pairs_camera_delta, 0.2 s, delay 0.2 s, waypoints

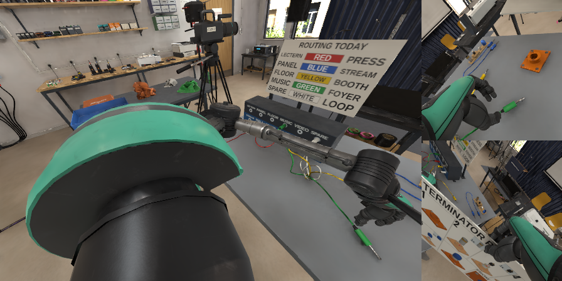R 631 167 -121, 3 79 62, 41 -57 71, 0, tips 16 40 125, 22 53 126, 5 51 123, -12 48 122, -27 49 108. L 401 202 356, 9 79 60, -99 16 -6, 30, tips 15 -24 124, 23 -69 125, 6 -69 125, -10 -40 66, -22 -39 59. Base. Head 69 37. Camera 480, -9 -77 -63

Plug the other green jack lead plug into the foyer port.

R: position x=-1 y=-1 z=-1 rotation rx=-0.2 ry=-0.2 rz=+0.0 thumb thumb_x=+0 thumb_y=+33 thumb_z=-17 index index_x=-3 index_y=-23 index_z=-12 middle middle_x=+0 middle_y=-8 middle_z=-5 ring ring_x=+1 ring_y=-4 ring_z=-2 | L: position x=+1 y=+34 z=+12 rotation rx=+0.0 ry=+0.0 rz=+0.2 grip=-9 thumb thumb_x=+1 thumb_y=-9 thumb_z=-2 index index_x=+0 index_y=+3 index_z=-1 middle middle_x=+0 middle_y=+4 middle_z=-1 ring ring_x=+0 ring_y=-1 ring_z=-1 little little_x=+1 little_y=-1 little_z=-1 | head pan=-0.1 tilt=+0.0
